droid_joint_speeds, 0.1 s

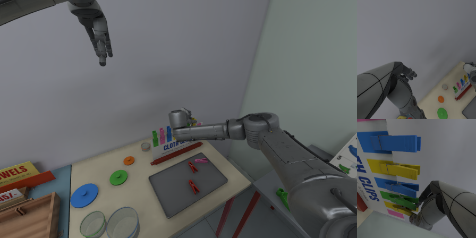R joints 66 44 -84 78 14 -77 41, 818 -352 232, 15 -82 -55, 98 17 1, 10, tips 16 32 134, 17 68 136, 8 49 67, -11 47 60. L joints 107 40 -58 91 76 -100 71, 676 20 638, 0 0 -100, -100 0 0, 104, tips 9 10 133, 25 -112 135, 6 -113 135, -11 -113 131. Torso joints 839. Base. Camera 142 -30 737, 79 -27 -56, -32 -95 0

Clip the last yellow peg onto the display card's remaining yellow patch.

[0.00, -0.02, 0.00, -0.03, 0.00, 0.01, 0.00, 1.00, 0.000, 0.000, 0.000, 0.000, 0.000, 0.000, 0.000, 0.000, 0.000, 0.000, 0.000, 0.000, 0.00, 0.00, 0.00, -0.01, 0.00, 0.00, 0.00, 0.00, 0.000, 0.000, 0.000, 0.000, 0.000, 0.000, 0.000, 0.000, 0.000, 0.000, 0.000, 0.000, 0.000, 0.000, 0.000, 0.00]
